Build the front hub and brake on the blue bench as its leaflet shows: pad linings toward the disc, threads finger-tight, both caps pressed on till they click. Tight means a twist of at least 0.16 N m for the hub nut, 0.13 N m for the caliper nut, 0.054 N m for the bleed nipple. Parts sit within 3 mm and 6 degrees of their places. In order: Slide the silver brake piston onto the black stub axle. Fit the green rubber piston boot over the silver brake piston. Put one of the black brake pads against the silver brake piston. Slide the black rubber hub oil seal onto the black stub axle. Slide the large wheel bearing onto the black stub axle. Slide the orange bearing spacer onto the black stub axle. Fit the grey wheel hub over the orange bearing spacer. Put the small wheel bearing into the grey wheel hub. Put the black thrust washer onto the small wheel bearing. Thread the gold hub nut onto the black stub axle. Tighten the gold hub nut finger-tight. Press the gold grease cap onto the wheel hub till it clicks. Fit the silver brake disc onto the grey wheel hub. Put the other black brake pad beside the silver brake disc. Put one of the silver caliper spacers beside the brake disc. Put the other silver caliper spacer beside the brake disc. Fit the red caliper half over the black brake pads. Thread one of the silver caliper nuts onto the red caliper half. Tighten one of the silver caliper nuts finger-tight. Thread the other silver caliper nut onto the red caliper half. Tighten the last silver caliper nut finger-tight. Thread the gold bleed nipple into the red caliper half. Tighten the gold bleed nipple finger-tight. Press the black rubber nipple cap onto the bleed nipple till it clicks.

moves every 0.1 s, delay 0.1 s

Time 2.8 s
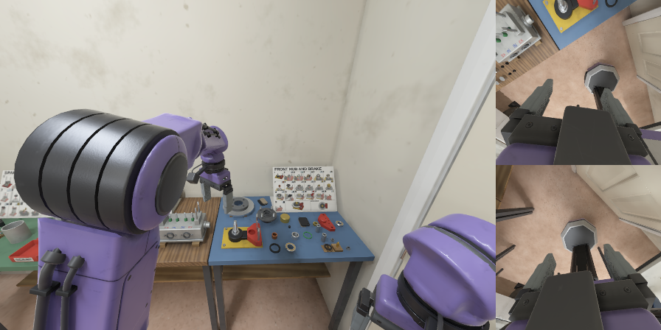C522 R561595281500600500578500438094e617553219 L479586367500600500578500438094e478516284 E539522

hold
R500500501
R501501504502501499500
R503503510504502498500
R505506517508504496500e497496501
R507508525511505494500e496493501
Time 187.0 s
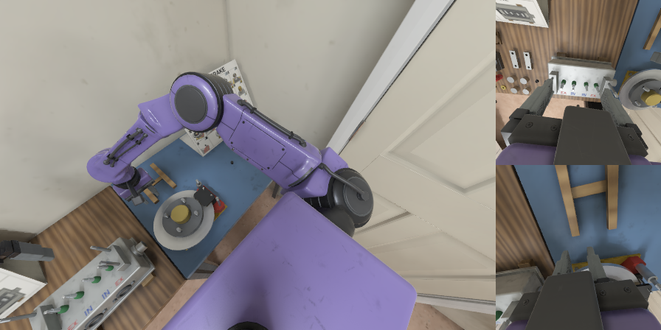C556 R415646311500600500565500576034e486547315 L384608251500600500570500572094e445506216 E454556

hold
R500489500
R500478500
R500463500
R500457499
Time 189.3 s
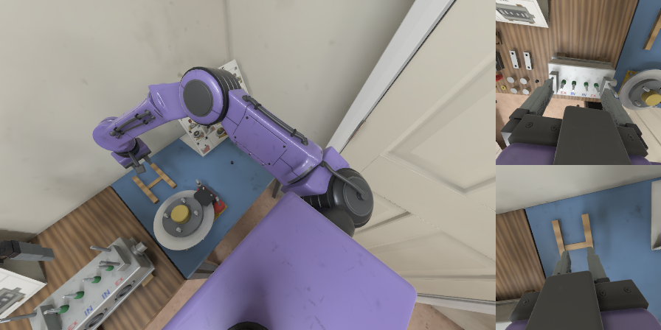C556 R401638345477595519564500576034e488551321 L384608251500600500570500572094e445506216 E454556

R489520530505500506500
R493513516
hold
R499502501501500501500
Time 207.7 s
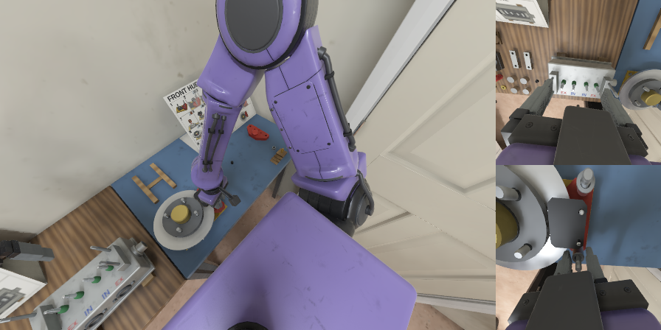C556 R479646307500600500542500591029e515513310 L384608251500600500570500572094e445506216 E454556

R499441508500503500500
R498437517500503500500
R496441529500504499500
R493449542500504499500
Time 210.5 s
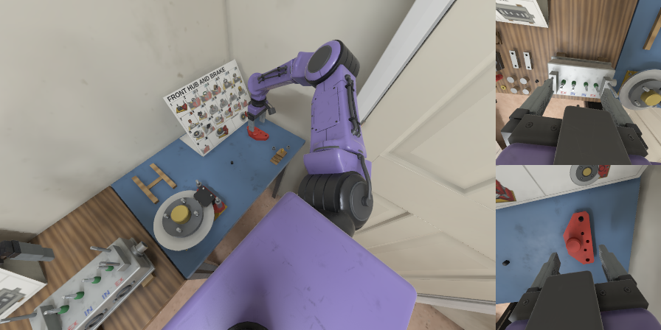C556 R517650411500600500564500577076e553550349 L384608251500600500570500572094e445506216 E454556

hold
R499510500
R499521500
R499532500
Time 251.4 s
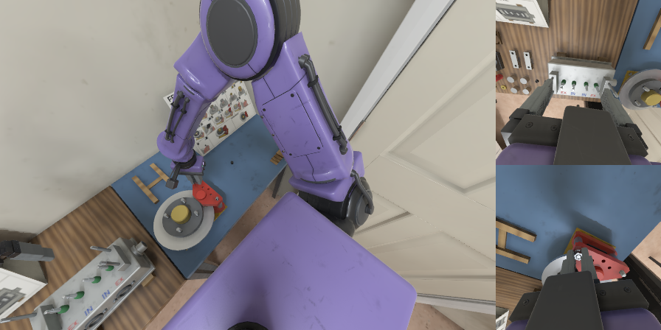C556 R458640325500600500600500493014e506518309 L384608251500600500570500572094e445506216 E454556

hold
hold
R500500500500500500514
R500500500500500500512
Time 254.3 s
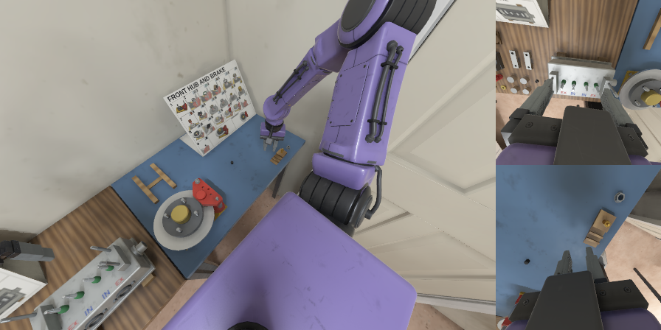C556 R534647373499600500600501491029e560524332 L384608251500600500570500572094e445506216 E454556

R555513535e521520511
R551514532e512519512
R540514525e508517511
R528513518
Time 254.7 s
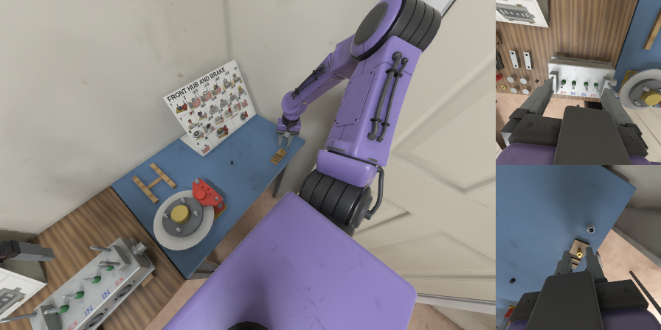C556 R552652384500600499600500490029e566531336 L384608251500600500570500572094e445506216 E454556

R515509510
hold
R502501501
hold
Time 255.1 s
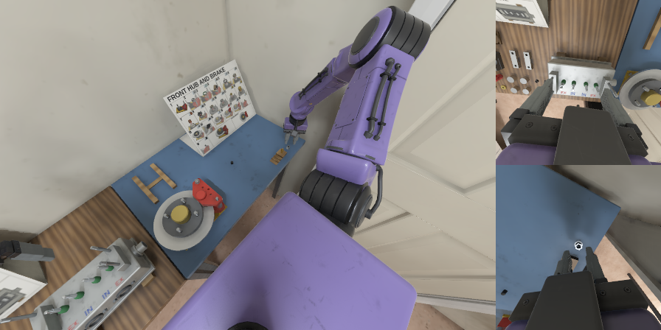C556 R557655387500600499600500490029e568534337 L384608251500600500570500572094e445506216 E454556

hold
hold
R500507500501501500500
R500515499501502500500
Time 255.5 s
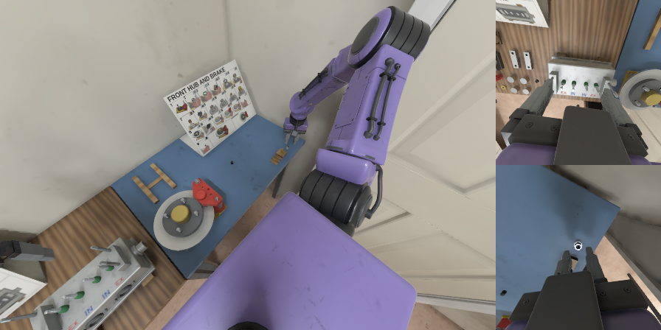C556 R558655387500600500599500490029e567534337 L384608251500600500570500572094e445506216 E454556

R500522499
R500524500500502500500
R500520501
R500515500
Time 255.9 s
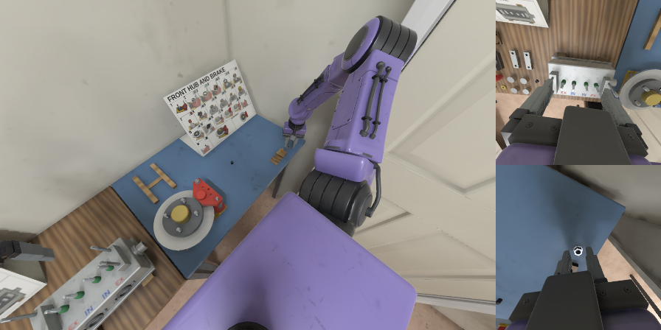C556 R558663387500600500599500488029e567538341 L384608251500600500570500572094e445506216 E454556

R500508499
hold
R500501500
hold
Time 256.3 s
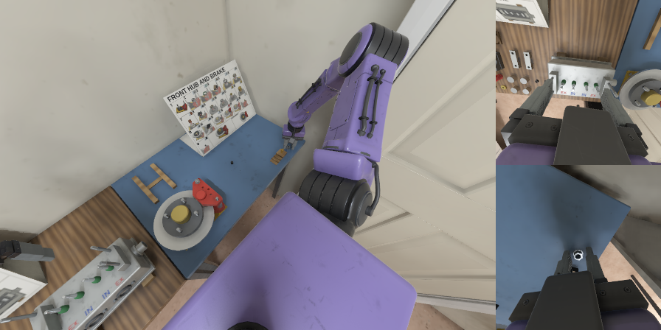C556 R558665387500600500599500488029e566540342 L384608251500600500570500572094e445506216 E454556

hold
R500500500
R500500500500500500479
hold
hold
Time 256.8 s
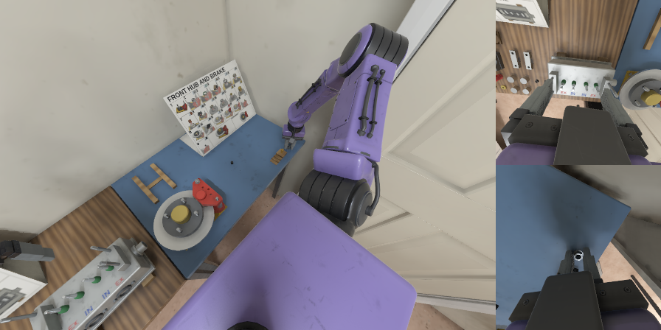C556 R558665387500600500599500488014e566540342 L384608251500600500570500572094e445506216 E454556

hold
R500494499500497500500
R499484499500491500500
R495473495500479500500
R487466488500463500500e504474481
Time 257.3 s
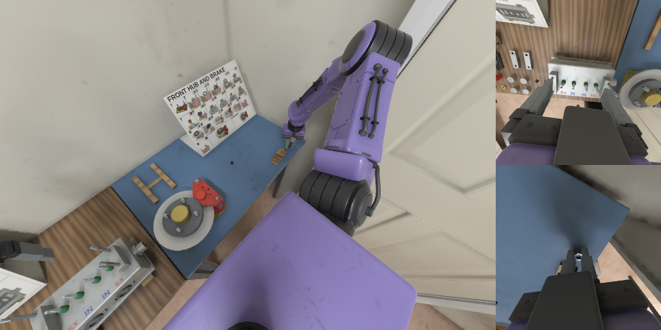C556 R557661387500600500600500496014e567537339 L384608251500600500570500572094e445506216 E454556

R480465479500451500500e494468480
R473469472500444500500e486467480
R468475467499441500500e481470482
R465482464499440500500e480474483
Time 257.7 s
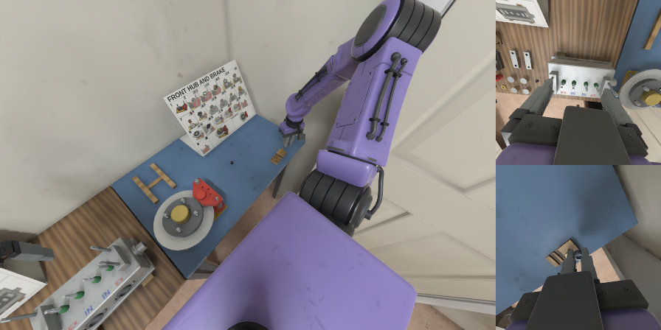C556 R549650379500600501585500553014e564527333 L384608251500600500570500572094e445506216 E454556

R463486463499440500500
R463489463500441500500e489482486
R463490463500441500500e491485487
R463491462500441500500
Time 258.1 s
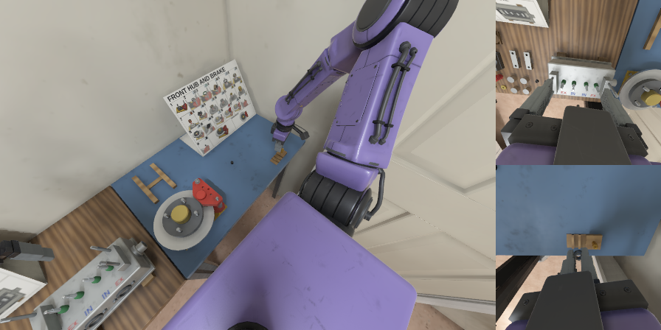C556 R537646367500600500533500595014e560520328 L384608251500600500570500572094e445506216 E454556

R463491462500441500500
R463491462500440500500
R463491462499441500500
R463491462499441500500
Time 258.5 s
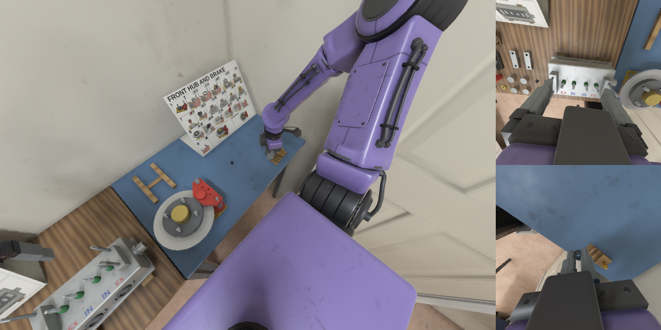C556 R525643355500600500465500594014e559517325 L384608251500600500570500572094e445506216 E454556

R463491462499441500500
R463491463500441501500e507504503
R463491463500441501500e506507507
R463491463500441501500e504509510
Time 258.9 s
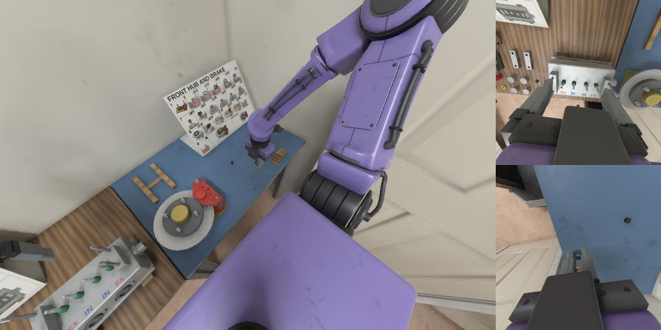C556 R513640342500600500414500551014e560518325 L384608251500600500570500572094e445506216 E454556

R464491462500441500500e499511513
R463491462499441500500e499516518
R463491463499441501500e494517520
R463491463499441501500e487516519
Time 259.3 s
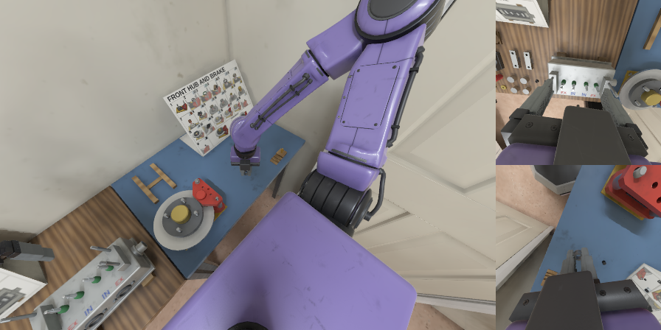C556 R501637330501600500401501485014e559522330 L384608251500600500570500572094e445506216 E454556

R463491463500441501500e479513517
R463491462500441501500
R463492462499442500500
R464494463499445500500
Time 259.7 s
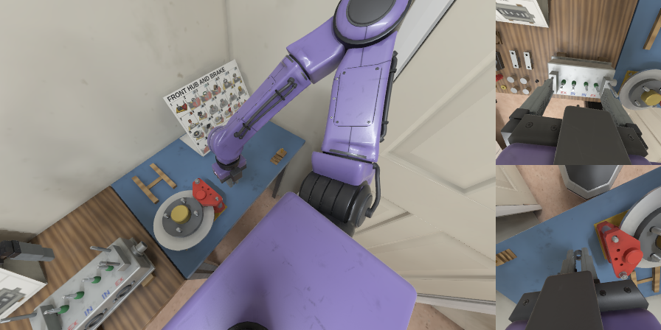C556 R489634318501600501432501426014e550525335 L384608251500600500570500572094e445506216 E454556

R468497467499456500500
R474501473499473501500e465500498
R483503481
R490503490
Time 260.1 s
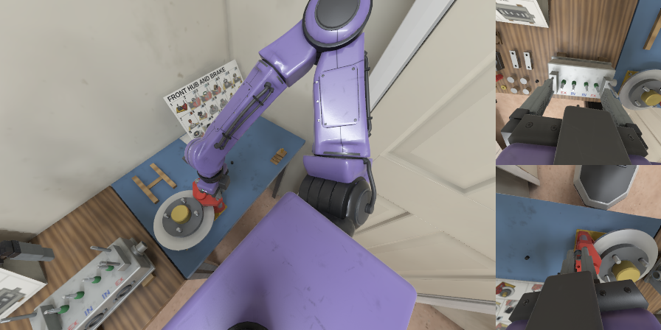C556 R479634308501600501466501406014e538526336 L384608251500600500570500572094e445506216 E454556

R496502496
hold
hold
hold
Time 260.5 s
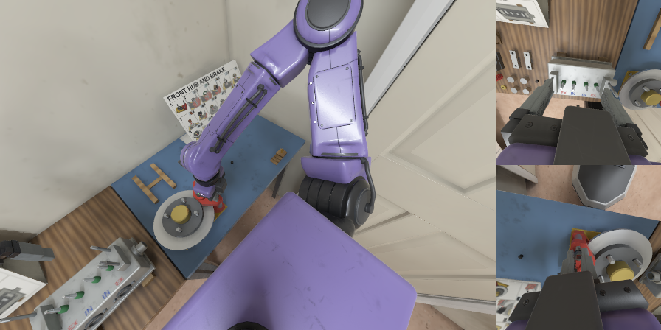C556 R478634307500600500466500406014e536526335 L384608251500600500570500572094e445506216 E454556

hold
R500501500
R500502501
R501504501
R500505501
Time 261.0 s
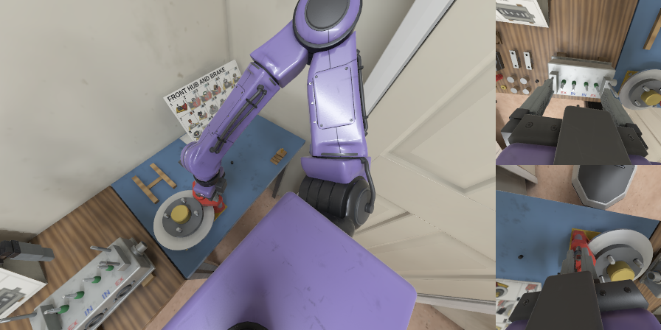C556 R478635308500600500466500406014e536526335 L384608251500600500570500572094e445506216 E454556

R500506500
R500507500
R500507500
R500507500
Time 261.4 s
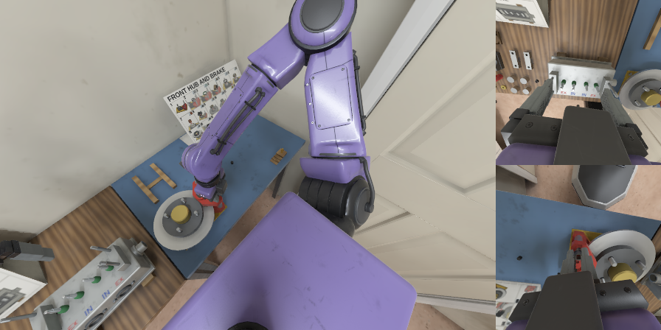C556 R478637308500600500466500406014e535527336 L384608251500600500570500572094e445506216 E454556

R500506500
R500506500
R500504500
hold
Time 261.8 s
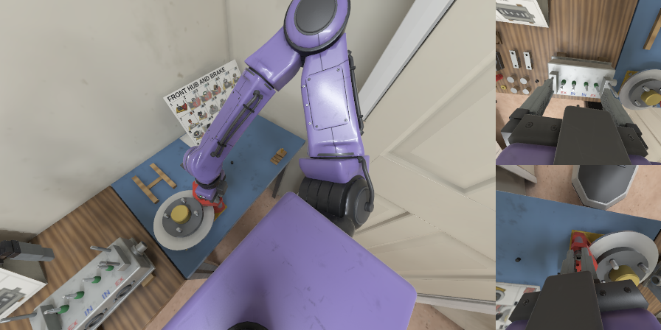C556 R478639308500600500466500406014e533527336 L384608251500600500570500572094e445506216 E454556

R500500500
hold
hold
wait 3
R500500501500523500500
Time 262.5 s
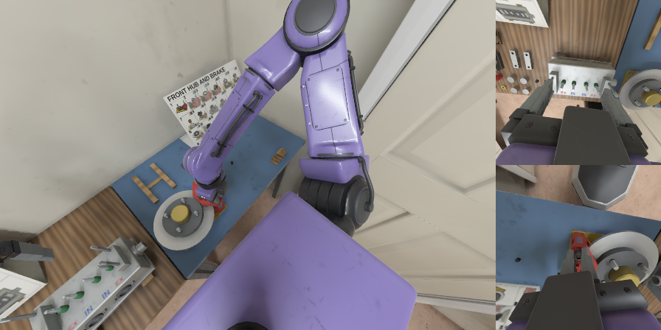C556 R478639308500600500466500406014e533527336 L384608251500600500570500572094e445506216 E454556

R500500501500545500500
R500500501500563500500
R500500501500569500500
R500500501500571500500
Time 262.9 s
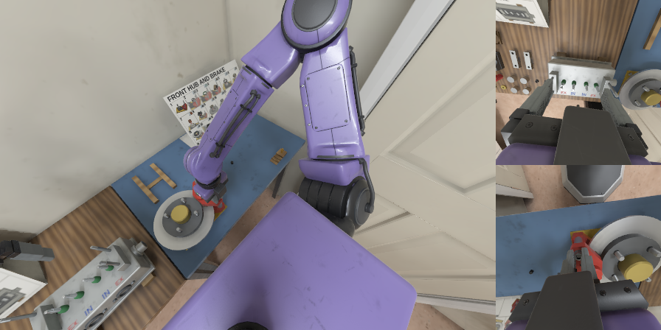C556 R478639308500600500426500432014e530521329 L384608251500600500570500572094e445506216 E454556

R500500501500571499500
R500500501500571499500
R500500501500570499500
R500500501501570499500
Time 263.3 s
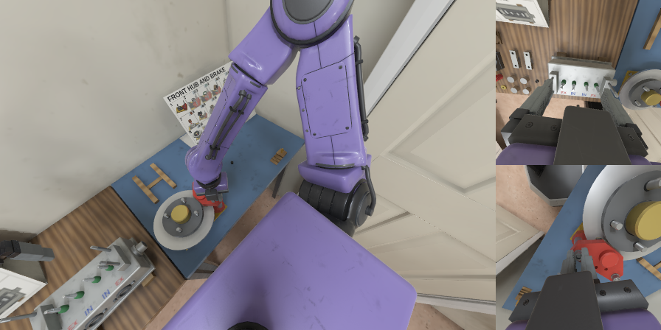C556 R478639307500600499400500506014e524514318 L384608251500600500570500572094e445506216 E454556

R500500501501570499500
R500500501501571499500
R500500501500571500500
R500500501500571500500
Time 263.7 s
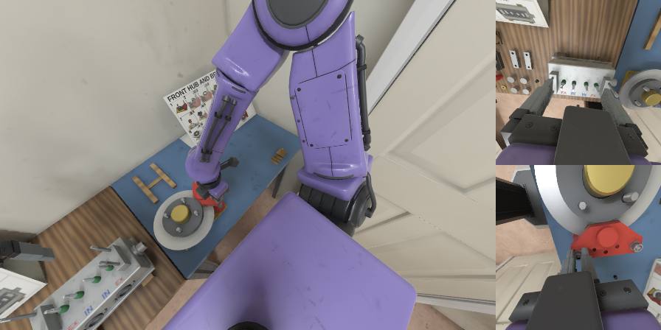C556 R478639307500600500435500576014e518510306 L384608251500600500570500572094e445506216 E454556

R500500501500570500500
R500500501500570499500
R500500501500570499500
R500500501500571499500
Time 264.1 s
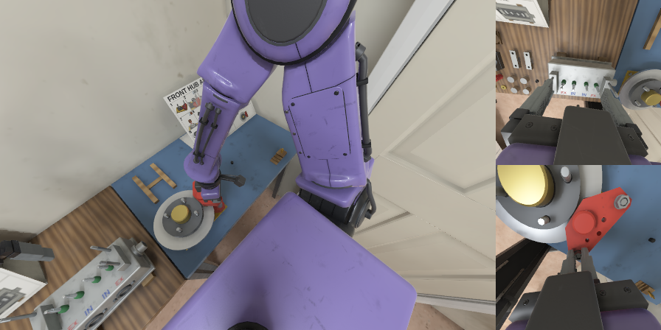C556 R478639307500600499510501599014e514509297 L384608251500600500570500572094e445506216 E454556

R500500501501571500500
R500500501501570500500e490501475
R500500501500570500500e494501484
R500500501500570500500e496501491
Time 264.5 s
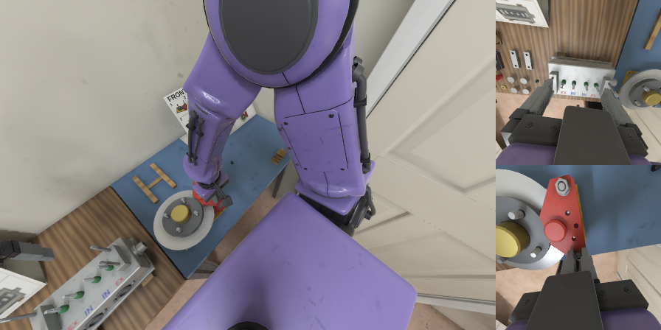C556 R478639308500600500579500561014e511509289 L384608251500600500570500572094e445506216 E454556

R500500501500571500500e498500496
R500500501500571500500e499500498
R500500501500570500500e500500501
R500500501500570500500e500500500
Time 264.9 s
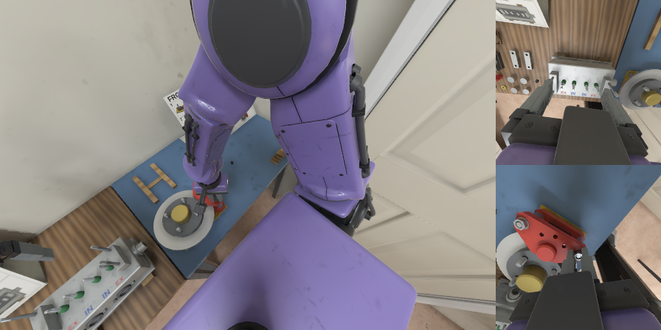C556 R478639308500600500599500485014e511509288 L384608251500600500570500572094e445506216 E454556

R500500501500566500500e501500502
R500500501500548500500
R500500501500527500500
hold
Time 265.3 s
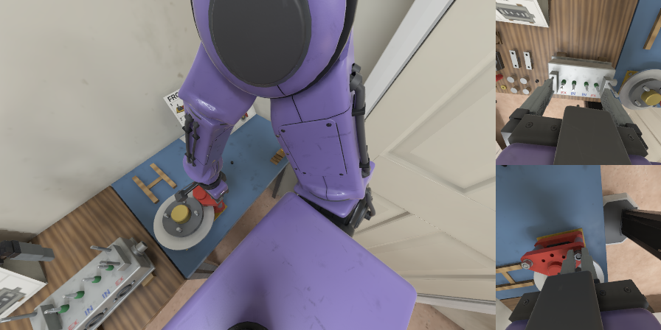C556 R478639308500600500568500426014e511509288 L384608251500600500570500572094e445506216 E454556

hold
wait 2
R500500501500500500500
hold
hold
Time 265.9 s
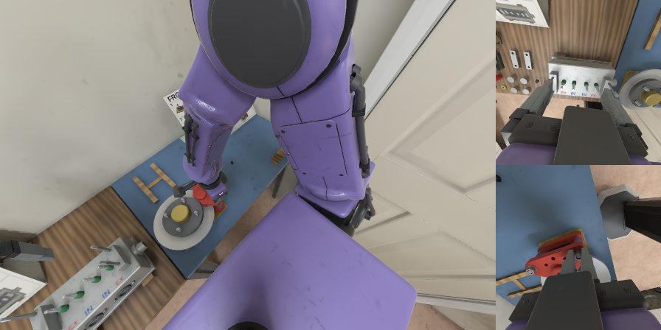C556 R478639308500600500563500423014e511509288 L384608251500600500570500572094e445506217 E454556

hold
R500500501500499500515
R500500501500499500512
hold
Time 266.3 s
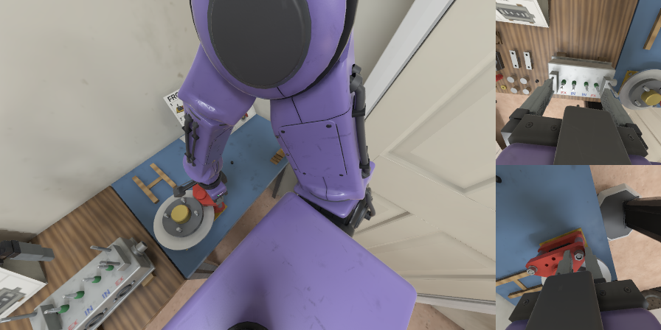C556 R478639308500600500563500423027e511509288 L384608251500600500570500572094e445506216 E454556

hold
R500500499500491500500
R500500499500470500500
R500500500500449500500
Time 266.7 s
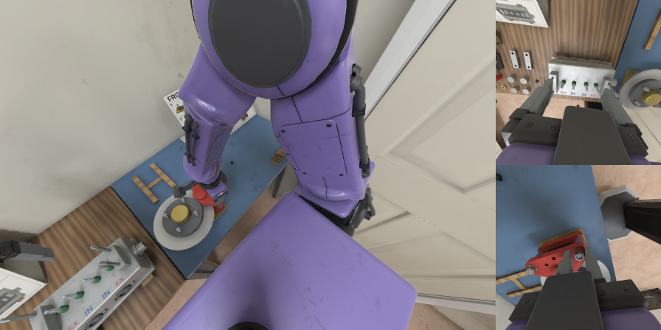C556 R478639308500600500571500429026e511509289 L384608251500600500570500572094e445506216 E454556

R500500500500435500500
R500500500500431500500
R500499500500430500500
R500499499500430500500
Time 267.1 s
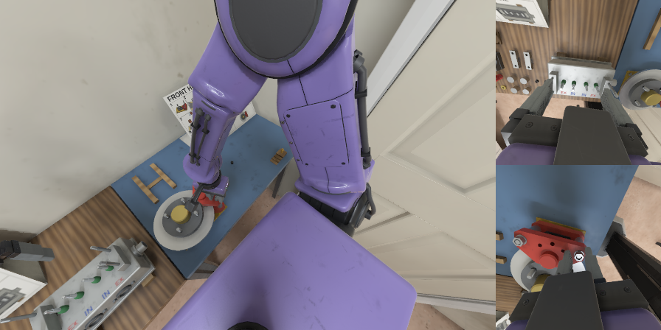C556 R478639308500600500600500497026e514509296 L384608251500600500570500572094e445506216 E454556

R500499500500430500500e513504531
R500500500500430500500
R500500500500430500500
R500500500500430500500
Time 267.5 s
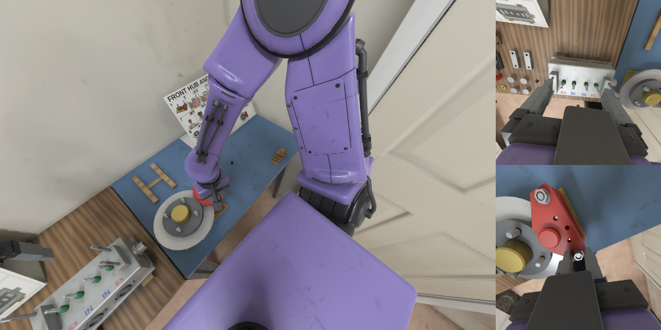C556 R478639308500600500571500570026e519510307 L384608251500600500570500572094e445506216 E454556

R500500500500430500500e516511535
R500500500501430500500
R500500500501430500500e518517537
R500500500500430500500
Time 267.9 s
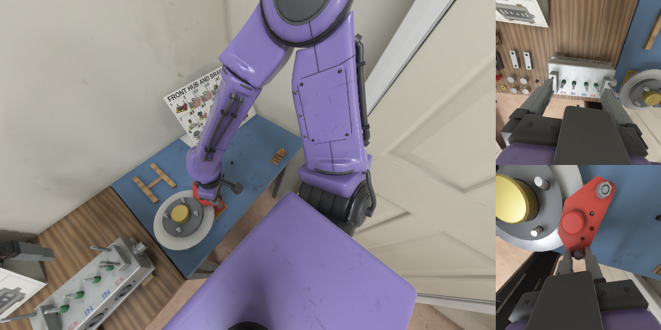C556 R478639308500600500499500600026e524514318 L384608251500600500570500572094e445506216 E454556

R500500500500430500500
R500500500500430500500
R500500500500430501500
R500499500500430501500e517526531
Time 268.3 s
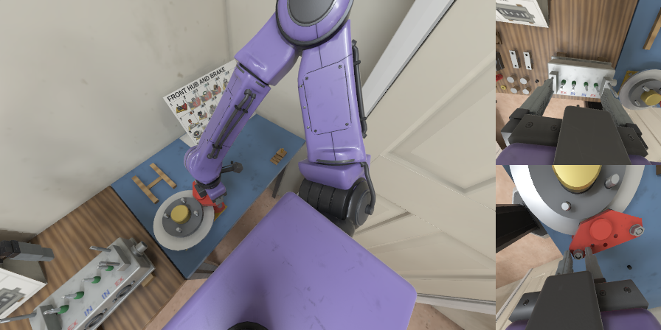C556 R478639308500600500427500568026e530521329 L384607251500600500570500572094e445506216 E454556

R500499500500430500500
R500500500500430500500
R500500500500430500500e513526522
R500500500500430501500
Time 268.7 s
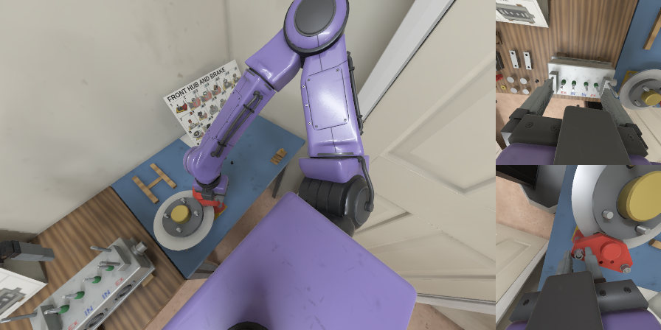C556 R478639308500600500400500495026e534530338 L384608251500600500570500572094e445506216 E454556

R500500500500430501500
R500500500500430501500e511524516
R500500500500430500500
R500500500500438500500
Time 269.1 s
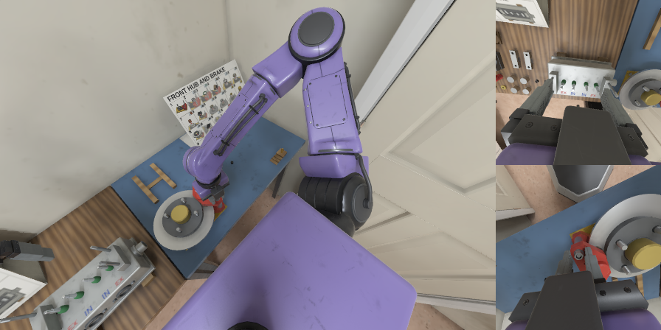C556 R478639308500600500434500425026e538538344 L384607251500600500570500572094e445506216 E454556

R500500500500458500500
hold
hold
R500499500500499500482
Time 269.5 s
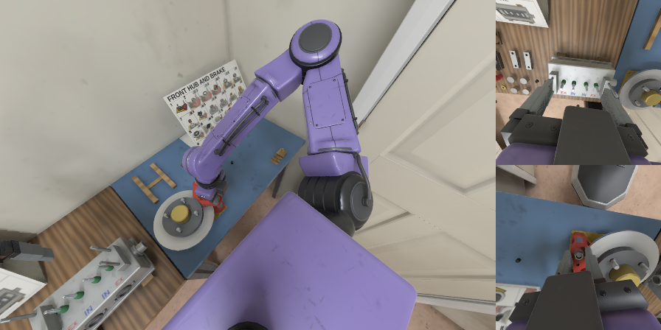C556 R478639308500600500466500406026e539540345 L384608251500600500570500572094e445506216 E454556

hold
hold
hold
R500500501500509500500e501500500
R500500500500529500500
